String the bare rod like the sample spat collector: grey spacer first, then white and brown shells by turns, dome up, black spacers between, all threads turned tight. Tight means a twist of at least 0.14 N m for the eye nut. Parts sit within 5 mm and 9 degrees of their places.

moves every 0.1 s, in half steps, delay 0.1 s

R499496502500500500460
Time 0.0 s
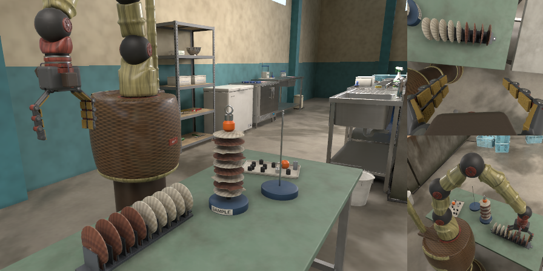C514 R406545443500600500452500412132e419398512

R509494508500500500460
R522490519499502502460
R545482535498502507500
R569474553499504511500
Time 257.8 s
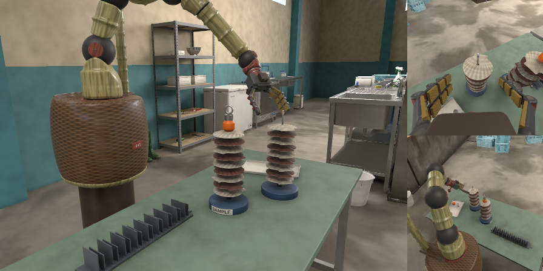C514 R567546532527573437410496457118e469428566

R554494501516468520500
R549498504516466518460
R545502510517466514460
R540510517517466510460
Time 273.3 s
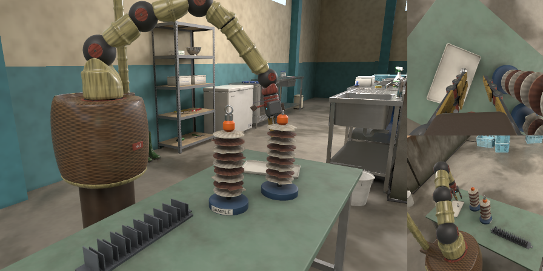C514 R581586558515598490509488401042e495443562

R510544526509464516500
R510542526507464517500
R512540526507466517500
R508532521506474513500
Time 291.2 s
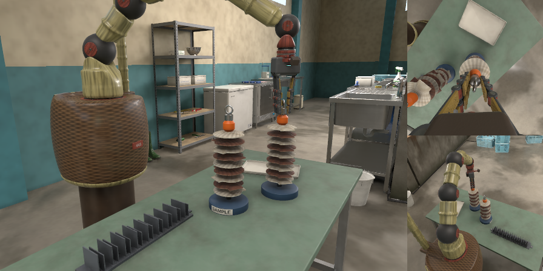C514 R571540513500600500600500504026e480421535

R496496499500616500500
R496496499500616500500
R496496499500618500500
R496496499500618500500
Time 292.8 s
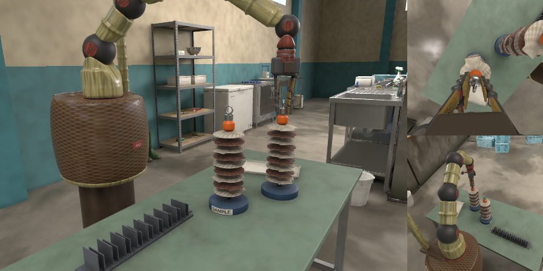C514 R571540513500600500402500521026e480422535

R498496499500616500500
R498494499500616500500
R498494499500616500500
R498494499498616501500
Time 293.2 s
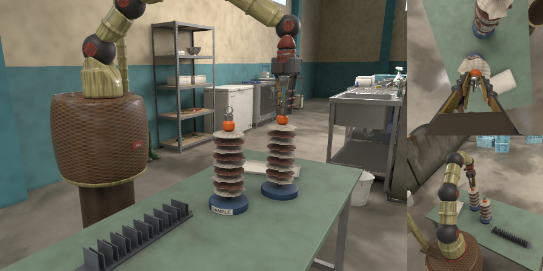C514 R571540513500600500440499580026e480422535

R498494499500610500515
R498494499500572500500
hold
R498494499500504500500
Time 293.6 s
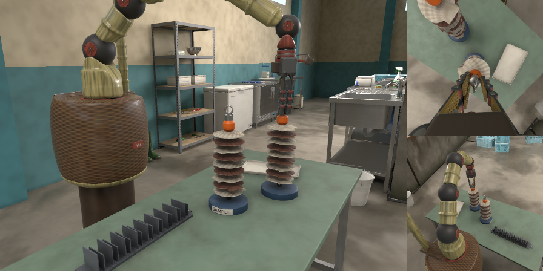C514 R571541513500600501498499600026e480422535

hold
hold
hold
hold
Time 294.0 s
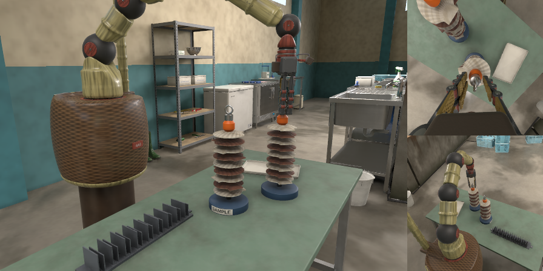C514 R572540513500600501498499600041e480422535

hold
hold
R496496499500484500500
R494496502500464500500
R496496501500432500500
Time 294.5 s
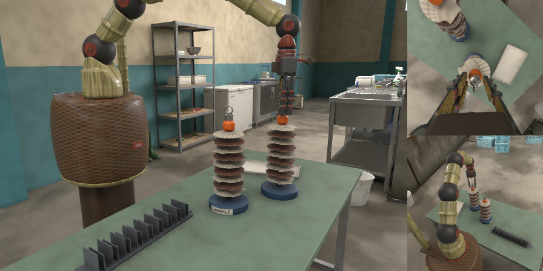C514 R571540513499600501491499600041e480422535

R496496501499406498500
R496494499499390498500
R496494499500386500500
R498496499500386500500
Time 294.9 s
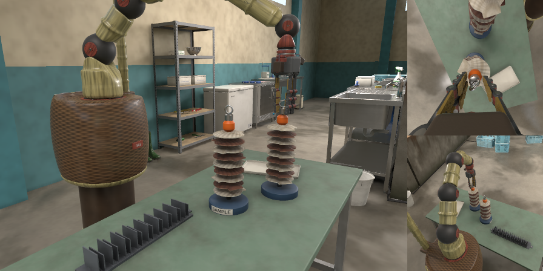C514 R571540513500600500432500573041e480422536

R498498499502388499500
R498496499502388499500
R496494499500386500500
R496496499500386500500
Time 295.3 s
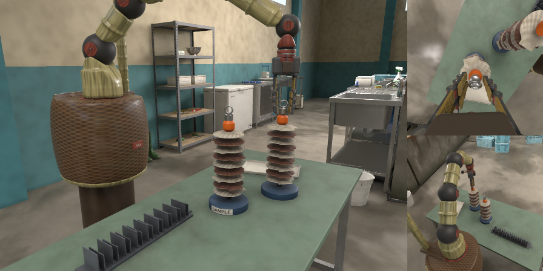C514 R571540513499600500400499492041e480422536

R496496499500386500500
R498496499500386500500
R498496499500386500500
R496496499502386499500
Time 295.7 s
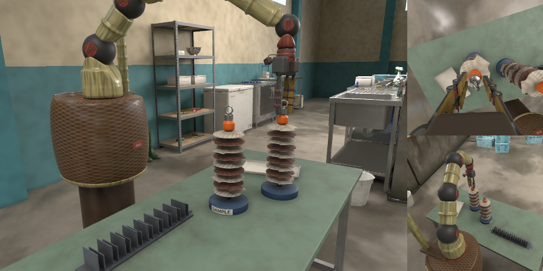C514 R571540513500600499430499429041e480422536

R496496499502386499500
R496496499499388498500
R496498499499388498500
R496498501500386500500
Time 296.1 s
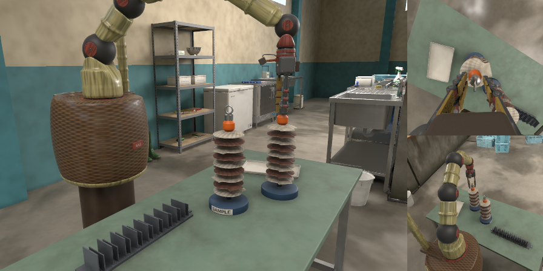C514 R571540513501600499502499400041e480421536

R496498499500386500500
R498496499500386500500
R498496499500386500500
R496496499500386500500
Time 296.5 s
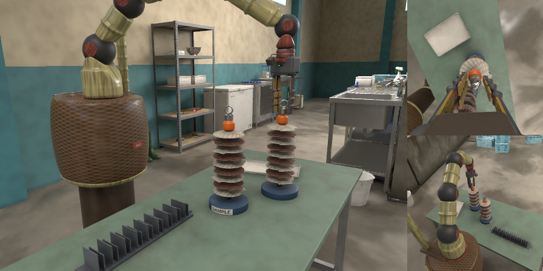C514 R571540513500600500573500432041e479421536

R496496499500386500500
R496496499502388499500
R498496501502388499500
R498496499500386500500
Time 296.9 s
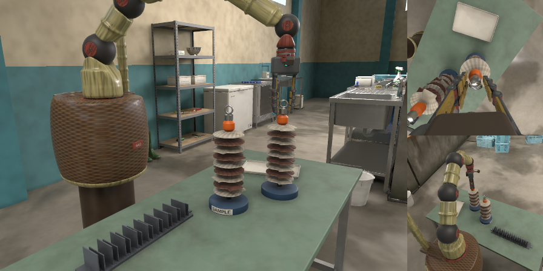C514 R571540513500600501600500505041e480422536

R498496499499386498500
R496496501499386498500
R496496501502394499500
R496496499500430500500
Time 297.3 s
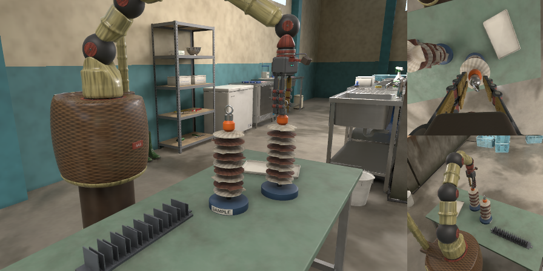C514 R571540513500600500566500575041e480422536

hold
R496496499
R498494501502500499475
hold
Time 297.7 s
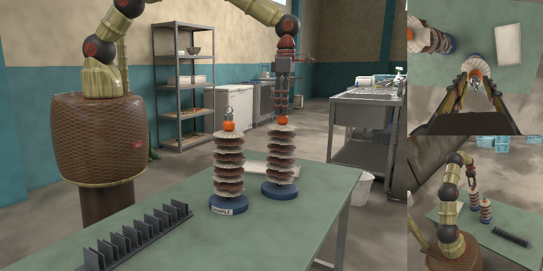C514 R571540513500600500548500588041e480422536

hold
hold
hold
hold
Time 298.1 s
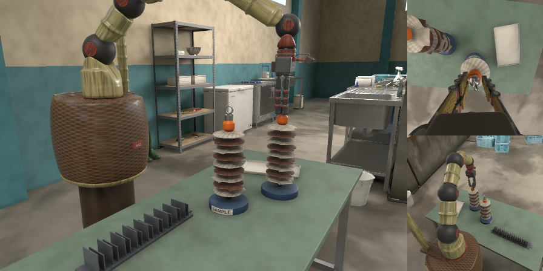C514 R571540513500600501548499588032e480422535

R496496499
hold
R496496499500508500500
R496496499500546500500
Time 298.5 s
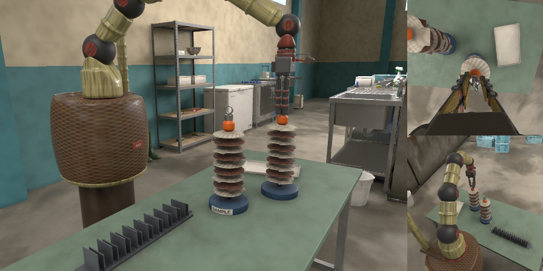C514 R571540513500600501549499587026e480422535

R496496501500588500500
R496496501500612500500
R496496499500616500500
R496496499500616500500
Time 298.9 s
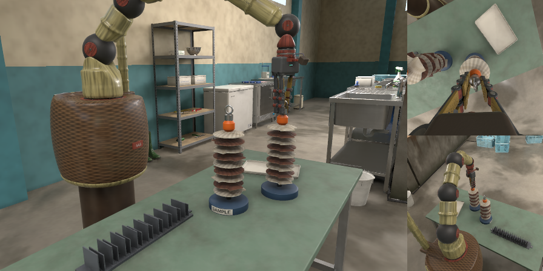C514 R571540513500600501590499544026e479422535

R496496499500616500500
R496496499501618502500
R496496499501618502500
R496496501500616500500
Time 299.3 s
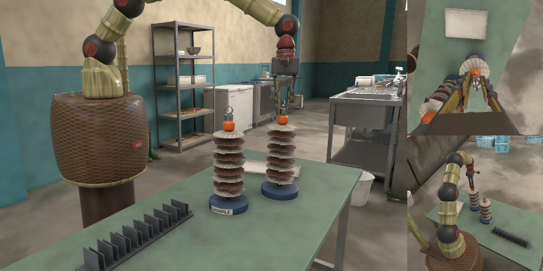C514 R571540513501600500593499464026e479422535

R496496501500616500500
R496496501501618502500
R496496501501618502500
R496496501500616500500
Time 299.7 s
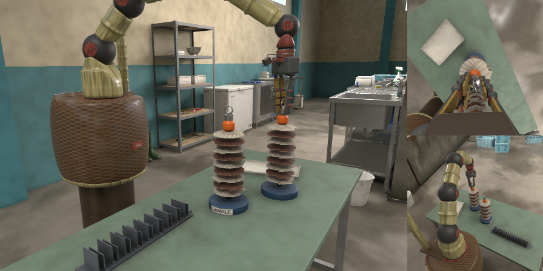C514 R571540513500600500537499407026e479422536

R496496501500616500500
R496496501500618500500
R496496501500618500500
R496496501500616500500
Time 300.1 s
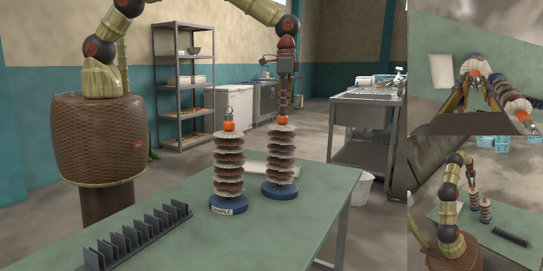C514 R571540513500600499457499410026e480422536

R496496501500616500500
R496496501500616500500
R496496501500618500500
R496496501500618500500
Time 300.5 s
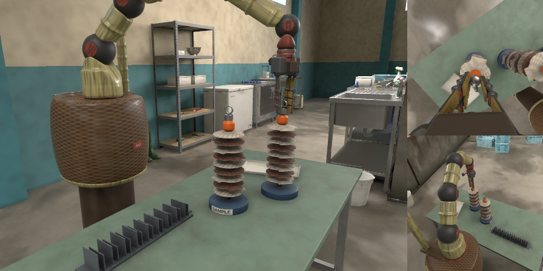C514 R571540513500600500405500470026e480422536

R496496501500618500500
R496496501500616500500
R496496501501616502500
R496496501501616502500
